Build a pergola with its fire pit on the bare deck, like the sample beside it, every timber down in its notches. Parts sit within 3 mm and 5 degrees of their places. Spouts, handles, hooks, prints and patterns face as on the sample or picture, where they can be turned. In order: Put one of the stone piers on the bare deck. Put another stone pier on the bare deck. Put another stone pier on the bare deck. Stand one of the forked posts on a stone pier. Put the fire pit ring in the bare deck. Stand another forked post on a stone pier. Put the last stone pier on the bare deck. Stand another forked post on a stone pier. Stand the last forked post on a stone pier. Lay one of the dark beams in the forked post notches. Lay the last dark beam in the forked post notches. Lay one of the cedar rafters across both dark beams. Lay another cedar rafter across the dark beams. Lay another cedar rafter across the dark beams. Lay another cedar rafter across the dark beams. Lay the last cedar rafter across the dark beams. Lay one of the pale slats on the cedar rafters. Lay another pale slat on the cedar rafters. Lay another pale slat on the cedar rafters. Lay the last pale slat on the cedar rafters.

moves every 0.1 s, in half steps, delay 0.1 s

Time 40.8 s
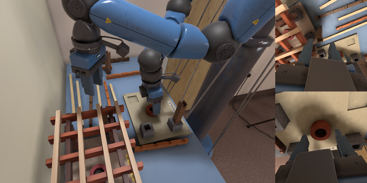C542 R522619362518598505470500595066e543543430 L470581340500600500530500595040e548538342

R486404529500500506500
R480408544500500506500 L497492507
R473416556500500506500 L492476520501500503500
R466426568499500508500 L483470543502500505500
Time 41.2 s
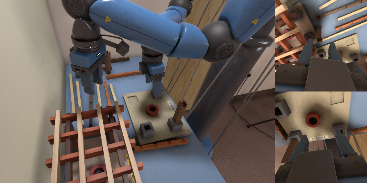C542 R519599370514599504470500595066e546544438 L470580341500600500530500595040e548538342

R462438577498500510500 L473476571503500508500
R460448583498500510500 L464484593503500510500
R456456588498500510500 L461490601504500512500
R454466592499500508500 L461498603505500515500
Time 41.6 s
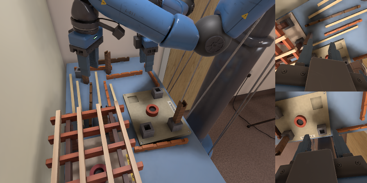C542 R510585387507600501470501595054e551545448 L463575358493600502530500595040e545537346

R455474594500500506500 L459502602506500517500
R455480594500500506500 L460508600506500517500
R453484595500500506500 L461512601506500517500
R453488595500500506500 L462518599506500517500
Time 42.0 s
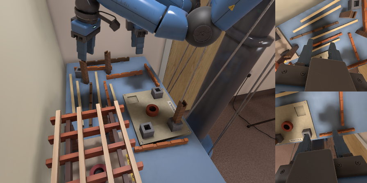C542 R501580407502600500470501595054e560544454 L455576381481598505530500595040e541534354

R454492598 L460528598507500516500
R454498598 L464542589506500513500
R455500596 L469558576506500513500
R461508581 L476564553504500510500
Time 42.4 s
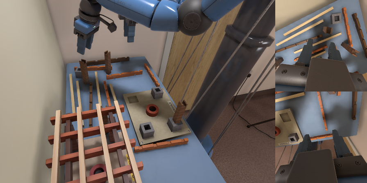C542 R492578426500600499470501596054e565543450 L448582399472596509530500595040e537531362

R470516557 L487558527501500507500
R484516534 L496538509
R494508515 L500516500501500503500
L501502498
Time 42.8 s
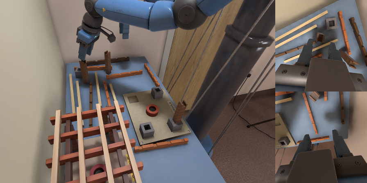C542 R486581439500600499470501595054e563544447 L444594407467594510530500595040e535528366

R500500500
hold
L496510499
L492526499
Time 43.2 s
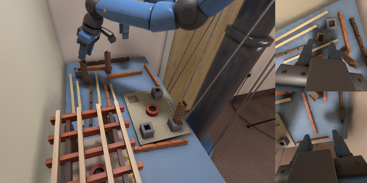C542 R486581439500600500470500595054e563544447 L444595407466594511530500595040e535528366

L487538501
L483542504
L488536504500502500471
L493522501
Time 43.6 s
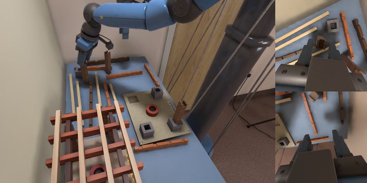C542 R486581439500600500470500595054e563544447 L441603408467594511530500595040e530524368

L497508501
L500502500
hold
hold
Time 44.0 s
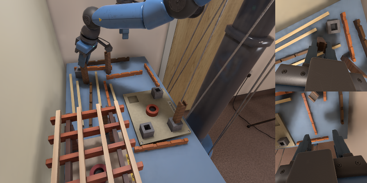C542 R486581439500600500470500595054e563544447 L441605408467594511531500595021e528522369

hold
hold
L501478498
L504452495500504500500
L518434483500510500500
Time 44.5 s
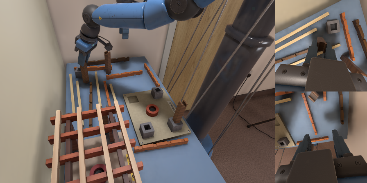C542 R486581439500600500470500595054e563544447 L441602408467594511531500595021e529523368

L534428469500514500500
R487496495 L552434452500518500500
R467492487502502501500 L564446437500520500500
R440494478502504501500 L572460430500524500500
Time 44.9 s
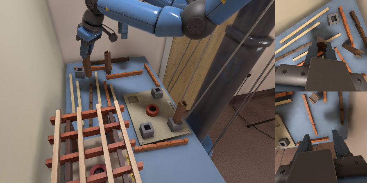C542 R484581439500600500470500596054e561544446 L450587399468593515542500591021e540532361

R418500473500506500500 L575472427498526499500
R404506470500510500500 L576480425498528499500
R401512467500512500500 L578486426501532498500
R401520467500512500500 L580490425501534498500
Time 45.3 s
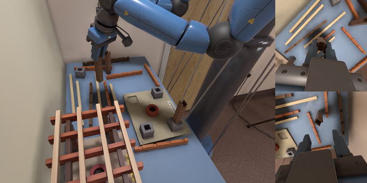C542 R465582433500600500476500597054e544545445 L466581383471593521560500580021e556541350

R405526468499512502500 L580492425498534499500
R411538470499514502500 L580496425498534499500
R416552473499514502500 L581498423500534500500
R428566475499514502500 L581502423500532500500
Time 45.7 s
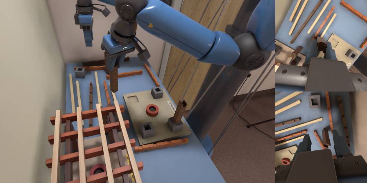C542 R444589426500600500486500599054e524541441 L483579366478594528578500562021e572544344

R439578480499512502500 L581504423498530499500
R454588486499510502500 L581508423498528499500
R470592490499508502500 L580512425498524499500
R484580496499506502500 L578522426498522499500
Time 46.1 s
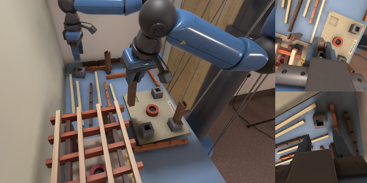C542 R432607422500600500495500600054e510536438 L501580349484593532590501543021e585545343

R494558500499504502500 L572534430498520499500
R500532500 L553536450500514500500
R502512501 L528534473501508498500
L512528487499504497500
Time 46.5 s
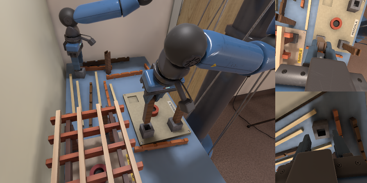C542 R430617421500600500497500600054e505532436 L514586337488593534595501532021e594544347

L504522495498502499500
L503512499
L500504500
hold
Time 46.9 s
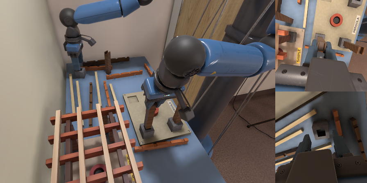C542 R430618422500600500497500600054e505533436 L515590336489594533595500531021e594544348

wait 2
L502502501
L502506501
L502510501
L500510500
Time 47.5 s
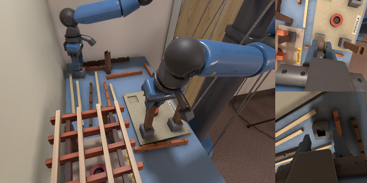C542 R431618422500600500497500600054e505533436 L515591336489594533595500531021e594544348

L500510500
L500510500
L500510500
L500510500
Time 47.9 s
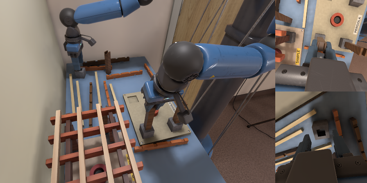C542 R431618422500600500497500600054e505533436 L515593336489594533595500531021e595544348

L500510500
L500510500
L500510500
L500512500
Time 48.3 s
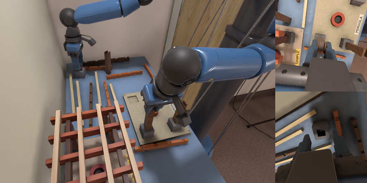C542 R431618422500600500497500600054e505533436 L515596336489594533595500531021e595544348

L500512500
L500510500
L500510500
L500510500
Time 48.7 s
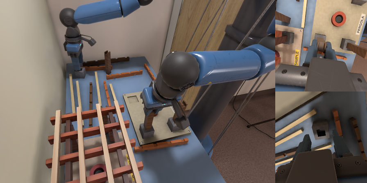C542 R431618422500600500497500600054e505533436 L515598336489594533595500531021e595544348

hold
hold
R500516500500502500500 L500502500
R500532500
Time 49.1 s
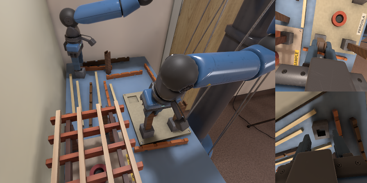C542 R431618422500600500497500600054e505533436 L515600336489594533595500531021e595544348

R500540500500502500500
R498540499500502500478 L500502500500500500513
R498528499
R500514500
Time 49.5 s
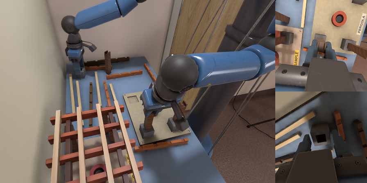C542 R431626422500600500499500600054e500529435 L515600336489594533595500531021e595544348

hold
R502500501
hold
hold
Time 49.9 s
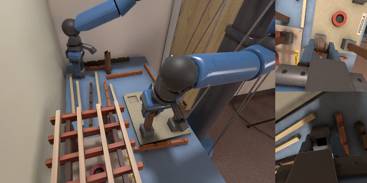C542 R430628422500600500499500600043e498528435 L515600336489594533595500531034e595544348

hold
hold
hold
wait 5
R503480497 L500480500
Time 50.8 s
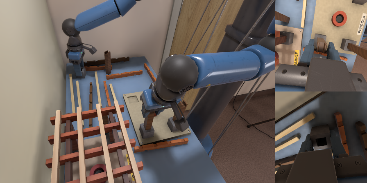C542 R431628422500600500499500600043e498528435 L515600336489594533595500531034e595544348

R509460493500498500500 L499458502
R537452478500496500500 L490444515494502498500
R564454463500494500500 L476442533487506495506
R582466453500492500500 L457460552479508494500
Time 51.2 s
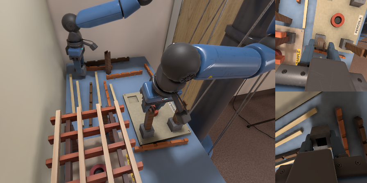C542 R434621419500600500497500600043e507534436 L514592337490594532595500530034e594544347

R588480447500490500500 L442484563473508493500
R591490446500488500500 L430498551471508492500
R591494446500488500500 L423500529471510492500
R591496446498488499500 L418500499469510492500
